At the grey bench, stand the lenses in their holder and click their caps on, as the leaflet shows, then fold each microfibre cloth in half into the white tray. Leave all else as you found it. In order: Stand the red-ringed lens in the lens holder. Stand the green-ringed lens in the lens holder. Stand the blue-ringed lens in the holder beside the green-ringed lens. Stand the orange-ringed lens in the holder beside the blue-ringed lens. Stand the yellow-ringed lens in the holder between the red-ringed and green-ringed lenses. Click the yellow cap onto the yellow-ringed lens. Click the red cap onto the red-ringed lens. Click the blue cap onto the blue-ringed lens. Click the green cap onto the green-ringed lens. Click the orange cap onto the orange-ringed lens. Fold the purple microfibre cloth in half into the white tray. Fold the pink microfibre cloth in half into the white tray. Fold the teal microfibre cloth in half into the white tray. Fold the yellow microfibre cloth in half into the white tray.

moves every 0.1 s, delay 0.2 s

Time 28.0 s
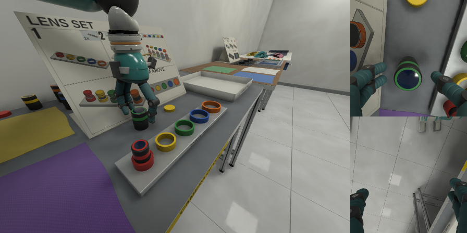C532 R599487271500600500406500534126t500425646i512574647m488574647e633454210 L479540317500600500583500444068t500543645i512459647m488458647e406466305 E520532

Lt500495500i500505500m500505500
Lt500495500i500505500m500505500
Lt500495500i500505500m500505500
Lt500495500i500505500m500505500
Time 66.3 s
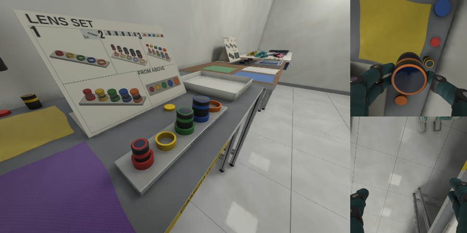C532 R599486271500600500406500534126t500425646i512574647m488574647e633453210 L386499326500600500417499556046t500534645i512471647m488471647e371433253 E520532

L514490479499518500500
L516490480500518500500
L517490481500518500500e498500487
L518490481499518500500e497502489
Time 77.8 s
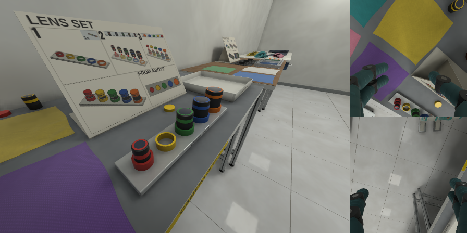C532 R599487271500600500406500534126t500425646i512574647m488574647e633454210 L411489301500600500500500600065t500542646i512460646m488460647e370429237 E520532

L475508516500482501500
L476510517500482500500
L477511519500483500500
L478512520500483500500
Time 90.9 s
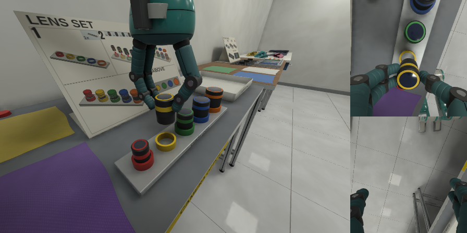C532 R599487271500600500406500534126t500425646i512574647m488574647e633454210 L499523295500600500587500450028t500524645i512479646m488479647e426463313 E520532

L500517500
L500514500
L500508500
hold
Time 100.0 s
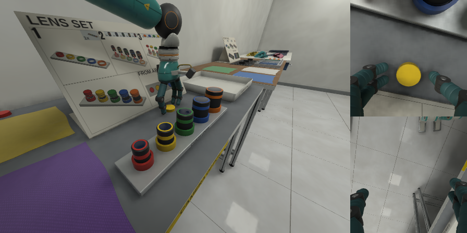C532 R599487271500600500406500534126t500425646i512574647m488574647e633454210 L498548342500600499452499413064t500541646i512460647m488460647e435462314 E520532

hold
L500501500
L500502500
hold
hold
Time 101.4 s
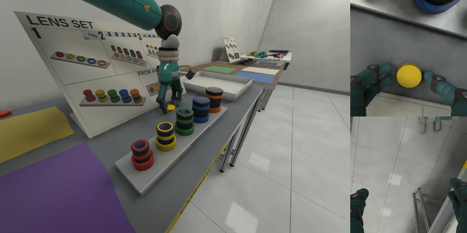C532 R599487271500600500406500534126t500425646i512574647m488574647e633454210 L499548343500600500452500413049t500532646i512466647m488466647e435462314 E520532

Lt500494500i500505500m500505500
Lt500494500i500506500m500505500
Lt500494500i500506500m500506500
Lt500494500i500506500m500505500
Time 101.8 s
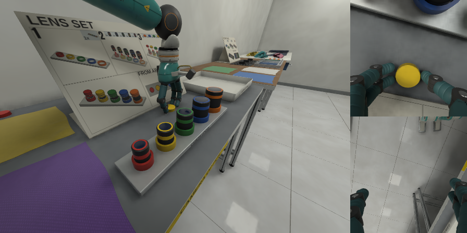C532 R599487271500600500406500534126t500425646i512574647m488574647e633454210 L498548342500600500452500413041t500528646i512470647m488470647e435462314 E520532

Lt500498500i500506500m500501500
Lt500497499i500501499m500502499
Lt500494498i500503499m500504499
Lt500490497i500505498m500507498
Lt500489497i500506499
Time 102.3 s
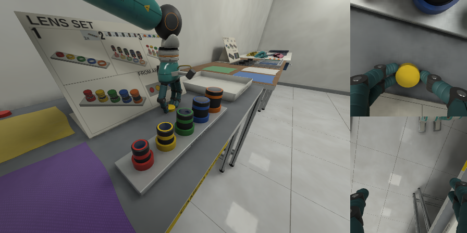C532 R599487271500600500406500534126t500425646i512574647m488574647e633454210 L498548342500600499452499413036t500527646i512475647m488473647e435462314 E520532

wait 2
L500496501i500506498m500507498
L500491500
L500487500t500492498i500505499m500507499
L500486500t500493498i500504499m500505499
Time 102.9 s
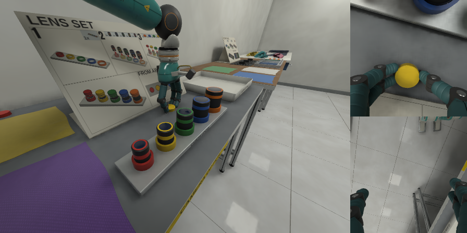C532 R599487271500600500406500534126t500425646i512574647m488574647e633454210 L498547342500600500452500413034t500525646i512476647m488473646e434461314 E520532

L501485499
L501484498500499500500m500506499
L501477498500497500500
L501471497500496500500
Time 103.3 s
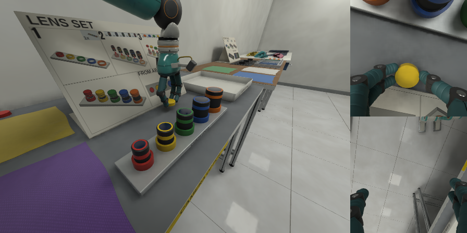C532 R599487271500600500406500534126t500425646i512574647m488574647e633454210 L499541342500600500452500412034t500525646i512476647m488473647e433457314 E520532

L501465494500496500500e496478497
L501463490499495500500
L501470487499491500500
L500482483500487500500
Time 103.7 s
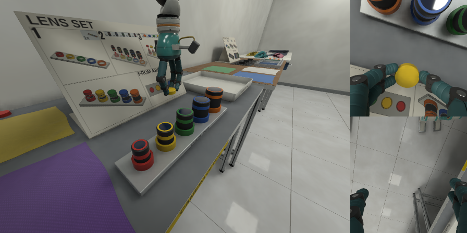C532 R599487271500600500406500534126t500425646i512574647m488574647e633454210 L499529341500600500456500410034t500525646i512476647m488473647e432451313 E520532

L500491481500484500500
L500496479499483500500
L500499477499483500500
L500500477500483500500
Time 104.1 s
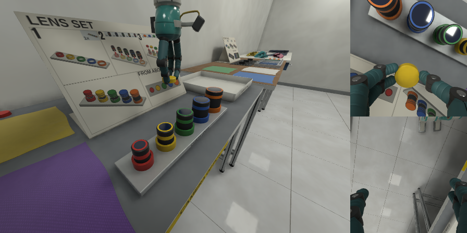C532 R599487271500600500406500534126t500425646i512574647m488574647e633454210 L499520334501600500474500404034t500525646i512476647m488473647e429445312 E520532

L500500477500483500500
L500500476499483500500
L500500476499482500500e498492498
L499500476499482500500
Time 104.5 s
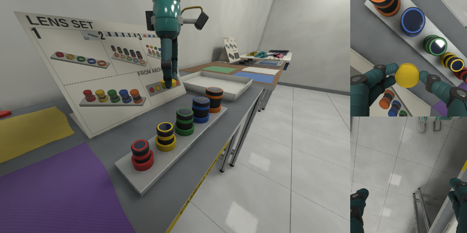C532 R599487271500600500406500534126t500425646i512574647m488574647e633454210 L499519323501600500499500400034t500525646i512476647m488473647e427444311 E520532

L500500476500483500500
L500500477500483501500
L500500477499483501500
L500501476499483500500
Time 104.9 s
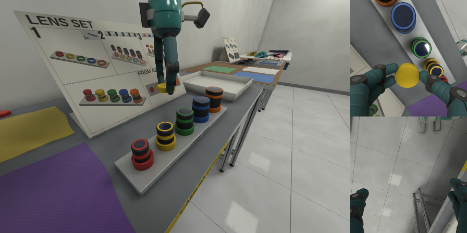C532 R599487271500600500406500534126t500425646i512574647m488574647e633454210 L499519313501600500526500403034t500525646i512476647m488473647e426441310 E520532

L500501477500483500500
L500501480500483500500
L500501485500485500500
L500502489500488500500
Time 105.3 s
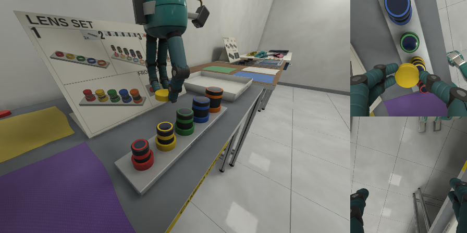C532 R599487271500600500406500534126t500425646i512574647m488574647e633454210 L499519302500600500550500413034t500525646i512476647m488473647e427439310 E520532

L500504490499493500500
L500507490499497500500
L500510494e504501501
L500512498
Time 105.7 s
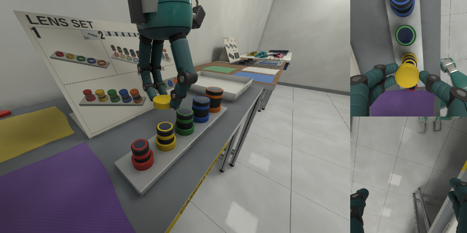C532 R599487271500600500406500534126t500425646i512574647m488574647e633454210 L499521296500600499565500424034t500525646i512476647m488473647e429440310 E520532

L500508500
hold
hold
hold
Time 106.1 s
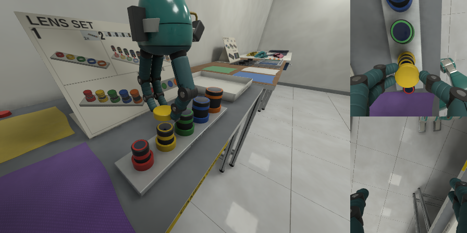C532 R599487271500600500406500534126t500425646i512574647m488574647e633454210 L499525295500600499565499424034t500525646i512476647m488473647e430441311 E520532

L500504501
L500508502
L500509501
L500509501
L500509500
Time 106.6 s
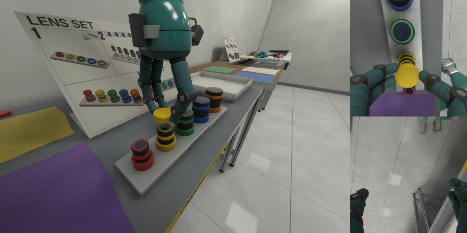C532 R599487271500600500406500534126t500425646i512574647m488574647e633454210 L499527295500600499565499424034t500525646i512476647m488473647e430442311 E520532

L500509500501500499500
L500507500
L500505500500500500500
L500503500
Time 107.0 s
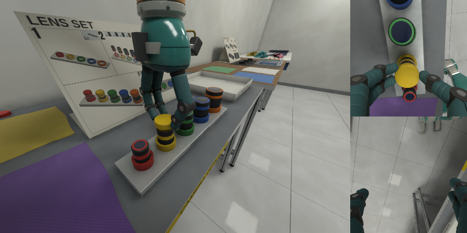C532 R599487271500600500406500534126t500425646i512574647m488574647e633454210 L499531295500600500565499424034t500525646i512476647m488473647e431445312 E520532

L500503500
L500504500
L500504500
hold
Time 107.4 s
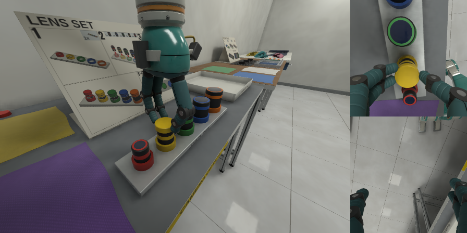C532 R599487271500600500406500534126t500425646i512574647m488574647e633454210 L499532295500600500565499424034t500525646i512476647m488473647e431446312 E520532

hold
L500500500
hold
Lt500492498i500506498m500508498
L500501500t500486496i500511497m500512497
L500502500t500481493i500515495m500516495
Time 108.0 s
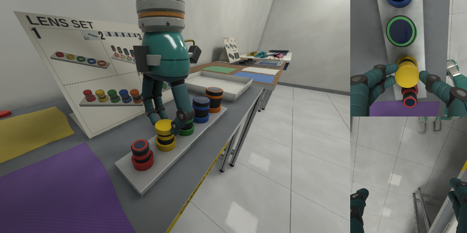C532 R599487271500600500406500534126t500425646i512574647m488574647e633454210 L499533295500600500565499424034t500525646i512476647m488472647e431446312 E520532

L500503500t500480493
L500503500m500516496
L500503500t500480492m500517495
L500504500t500477491i500516495m500519494
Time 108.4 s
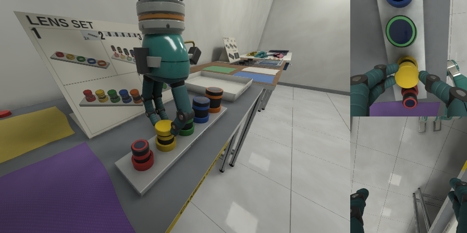C532 R599487271500600500406500534126t500425646i512574647m488574647e633454210 L499534295500600500565499424032t500524645i512477646m488473646e431446312 E520532

L499505500t500475489i500518494m500522493
L499505500t500474489i500519493m500523493
L499506500
hold
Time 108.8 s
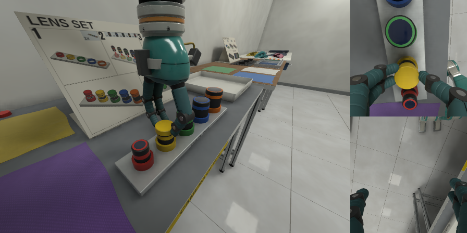C532 R599487271500600500406500534126t500425646i512574647m488574647e633454210 L499534296501600500565499424031t500523645i512477646m488473646e431447312 E520532

hold
L499505499
hold
hold
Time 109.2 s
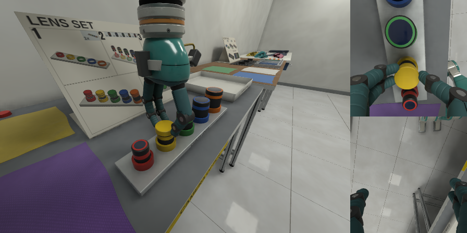C532 R599487271500600500406500534126t500425646i512574647m488574647e633454210 L499535296501600500565500424031t500523645i512478645m488473646e431447312 E520532

L499506500
hold
L499507499
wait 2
L499506499
L499504499
L499502499
L499501500
L499500500
L499499499
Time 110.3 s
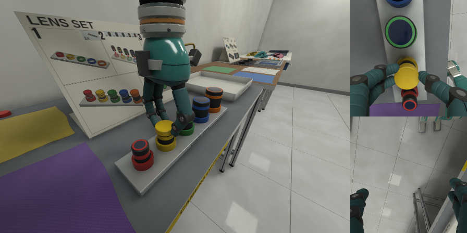C532 R599487271500600500406500534126t500425646i512574647m488574647e633454210 L499535296500600500565500424031t500523645i512478645m488473646e432447313 E520532

L499497499
L499497500
Lt500480493i500513497m500519494
L500499500t500482494i500512497m500518495
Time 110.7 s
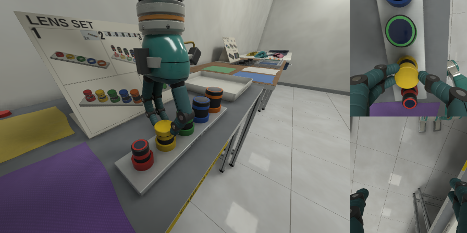C532 R599487271500600500406500534126t500425646i512574647m488574647e633454210 L499534295500600499565499424031t500523645i512478645m488473646e431447312 E520532

hold
hold
hold
L500502500
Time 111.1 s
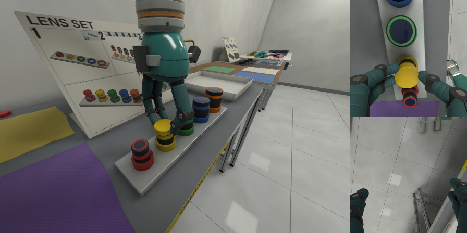C532 R599487271500600500406500534126t500425646i512574647m488574647e633454210 L499533295500600500565499424032t500524645i512478646m488473646e431446312 E520532

hold
L500502500
hold
L500501500
hold
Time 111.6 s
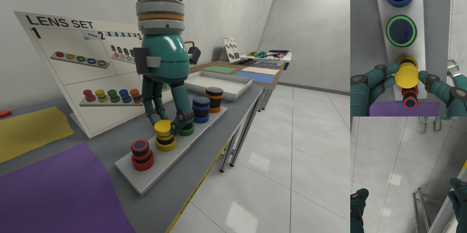C532 R599487271500600500406500534126t500425646i512574647m488574647e633454210 L499534295500600500565499424031t500524645i512478646m488473646e431447312 E520532

hold
hold
L500500499t500486496i500509498m500513497
Lt500495499i500503499m500505499
Lt500501500i500499500m500499500
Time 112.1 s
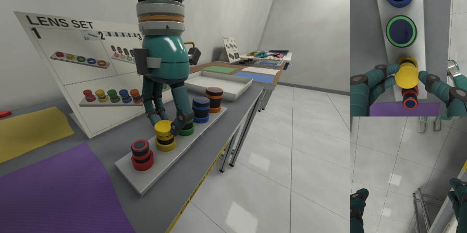C532 R599487271500600500406500534126t500425646i512574647m488574647e633454210 L499534296500600500565499424032t500524645i512478646m488473646e431447312 E520532

L500500500t500502500i500498500m500498500
Lt500503500i500497500m500497500
L500500500t500504500i500496500m500496500
Lt500511500i500488500m500490500
Lt500509500m500493500
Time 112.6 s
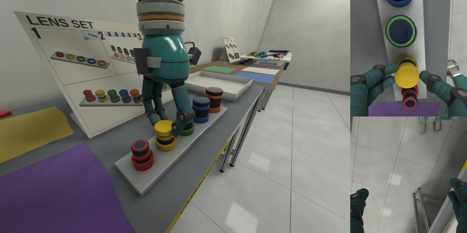C532 R599487271500600500406500534126t500425646i512574647m488574647e633454210 L499534295500600500565499424038t500527646i512474646m488470647e431447312 E520532

Li500493501m500497500
hold
L500499500t500503500i500498501m500499500
L500492500500497500500i500499500m500499500
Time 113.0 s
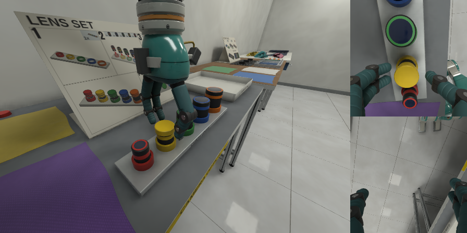C532 R599487271500600500406500534126t500425646i512574647m488574647e633454210 L499534295500600500565499424056t500536646i512464647m488463647e431447312 E520532

L500484500500495500500
L498475500500492500500e495482495
L495469500500490500500
L489470501500488500500
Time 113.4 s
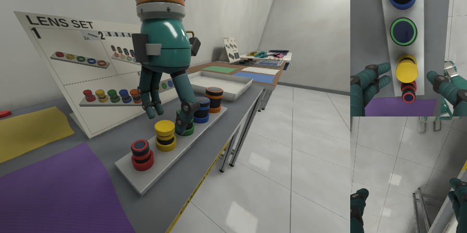C532 R599487271500600500406500534126t500425646i512574647m488574647e633454210 L498527295500600500571500430059t500539646i512463647m488463647e430442311 E520532

L483475502500486500500
L482481503500484500500
L483485503499482501500
L483487502499482501500
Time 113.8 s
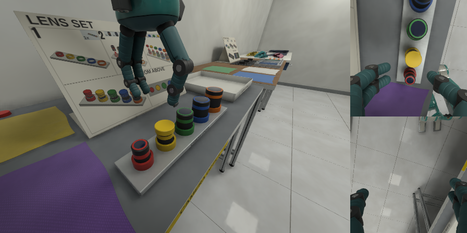C532 R599487271500600500406500534126t500425646i512574647m488574647e633454210 L493516296501600500582499443059t500539646i512463647m488463647e423437308 E520532

L481488502500482500500
L479488503500481500500
L477487503500481500500e476493486
L477487503500482500500e477492483
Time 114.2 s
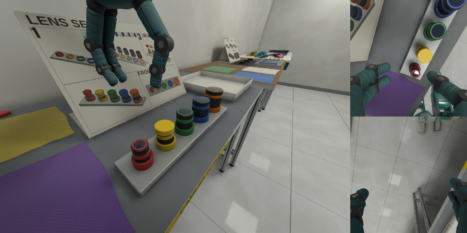C532 R599487271500600500406500534126t500425646i512574647m488574647e633454210 L484510297500600500596500472059t500539646i512463647m488463647e411433302 E520532

L477487503500482500500
L476488503499482501500
L476487504499482501500
L476487503500482500500
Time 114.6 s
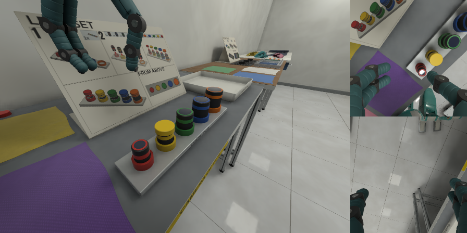C532 R599487271500600500406500534126t500425646i512574647m488574647e633454210 L475505299501600500600499497059t500539646i512463647m488463647e402431297 E520532

L476488503500482500500
L476489502500482500500
L476490502500482500500
L475491501500482501500
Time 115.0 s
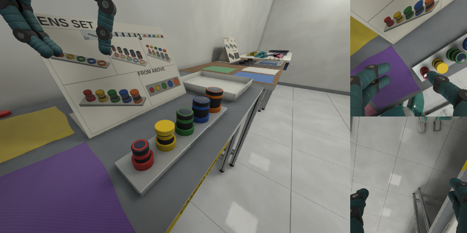C532 R599487271500600500406500534126t500425646i512574647m488574647e633454210 L464499300501600500597499524059t500539646i512463647m488463647e392431288 E520532

L475491501500481501500
L474492501500481500500
L472493501500482500500
L471494499499482500500
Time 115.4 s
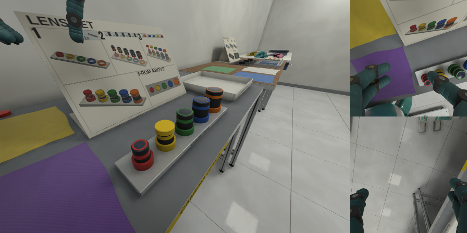C532 R599487271500600500406500534126t500425646i512574647m488574647e633454210 L453495301500600500586500551059t500539646i512463647m488463647e383433279 E520532

L471495499499482500500
L471497498500482501500
L470498498500482501500
L470498497500482501500e487512474
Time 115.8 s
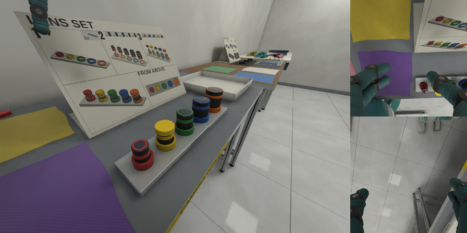C532 R599487271500600500406500534126t500425646i512574647m488574647e633454210 L440493300501600499569500573059t500539646i512463647m488463647e374437267 E520532

L469498497500482500500e488514473
L470499498500482500500e490512474
L470499498500482500500e492510475
L470500499500481501500
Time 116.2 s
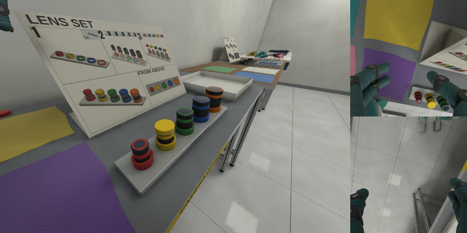C532 R599486271500600500406500534126t500425646i512574647m488574647e633453210 L425491299501600500543500590059t500539646i512463647m488463647e367443252 E520532

L471501501500481501500
L472503502499482500500
L473503504500482500500
L475504505500482501500
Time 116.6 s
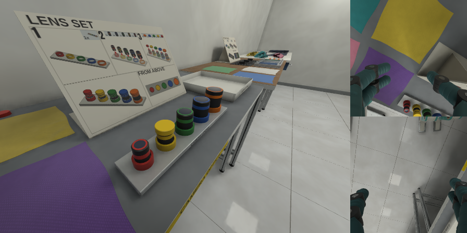C532 R599487271500600500406500534126t500425646i512574647m488574647e633454210 L412492299501600500516500599059t500539646i512463647m488463647e365446242 E520532

L478505505500482501500e499504492
L480506506500482500500
L480506508500482500500
L480507509500482500500
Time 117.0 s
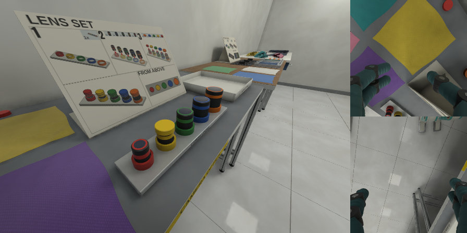C532 R599487271500600500406500534126t500425646i512574647m488574647e633454210 L403494301500600500491500600059t500539646i512463647m488463647e364447239 E520532

L481508509500481500500
L481508510500481500500
L481509511500482501500e500501502
L481509511500482501500
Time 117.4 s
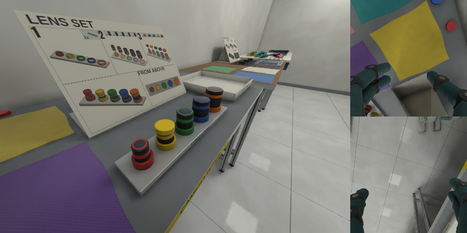C532 R599486271500600500406500534126t500425646i512574647m488574647e633454210 L393497306501600499460501592059t500539646i512463647m488463647e364446237 E520532

L482509511500482500500
L483510511500482500500
L483510511501482500500
L483510511501482500500
